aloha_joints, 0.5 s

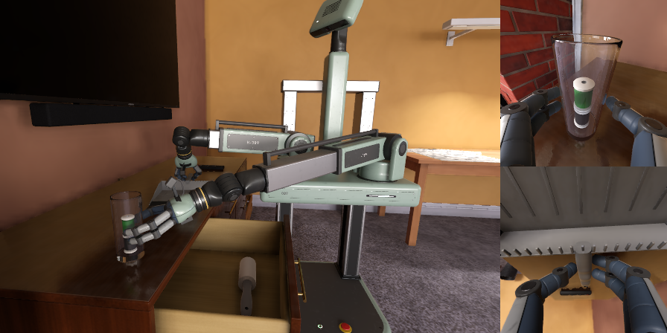R joints 79 94 18 -36 -96 1, -8 -618 46, -59 -7 -81, 12 -99 0, 20, tips 0 -18 143, 12 19 145, -12 19 145. L joints -54 84 263 37 -14 51, 550 -591 70, 43 -85 -30, -89 -45 0, 65, tips 0 42 145, 12 -41 147, -12 -41 147. Torso joints 457. Camera 1099 -296 336, -98 -5 -20, -5 100 2
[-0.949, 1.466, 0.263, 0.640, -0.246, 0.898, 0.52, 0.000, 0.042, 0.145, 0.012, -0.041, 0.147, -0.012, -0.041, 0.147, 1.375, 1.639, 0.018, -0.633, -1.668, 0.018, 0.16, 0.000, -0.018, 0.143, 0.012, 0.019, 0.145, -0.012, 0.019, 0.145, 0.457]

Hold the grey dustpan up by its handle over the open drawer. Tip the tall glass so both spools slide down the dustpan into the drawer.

[-0.949, 1.466, 0.264, 0.641, -0.246, 0.897, 0.34, 0.000, 0.027, 0.143, 0.012, -0.030, 0.145, -0.012, -0.029, 0.145, 1.375, 1.638, 0.018, -0.633, -1.667, 0.018, 0.11, 0.000, -0.016, 0.145, 0.012, 0.017, 0.146, -0.012, 0.017, 0.146, 0.457]
